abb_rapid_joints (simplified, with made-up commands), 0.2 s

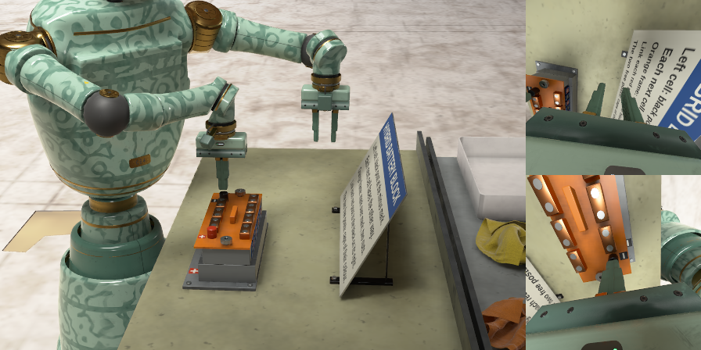R joints 90 -2 -96 95 111 -103 -4, 380 86 136, 0 0 -100, -70 -71 0, 0. L joints 66 61 -48 112 128 -134 48, 461 330 217, -1 -1 -100, 72 70 -1, 30. Torso joints 259. Base. Camera 1807 -942 875, -72 58 -38, 63 78 -2
T_ROB_R: MoveAbsJ [89.9,-2.1,-96.1,95.3,110.6,-103.4,-4.5], v10, fine, tool0;
T_ROB_R: g_MoveTo 0.0;
T_ROB_L: MoveAbsJ [66.0,60.6,-48.1,112.1,128.4,-133.8,47.6], v10, fine, tool0;
T_ROB_L: g_MoveTo 29.6;
Set_torso [259.2];
Set_base [0.0,0.0,0.0];

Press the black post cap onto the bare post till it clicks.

T_ROB_R: MoveAbsJ [90.5,-2.1,-95.9,95.5,111.4,-103.7,-4.2], v30, fine, tool0;
T_ROB_R: g_MoveTo 0.3;
T_ROB_L: MoveAbsJ [66.0,60.6,-48.1,112.1,128.3,-133.8,47.5], v10, fine, tool0;
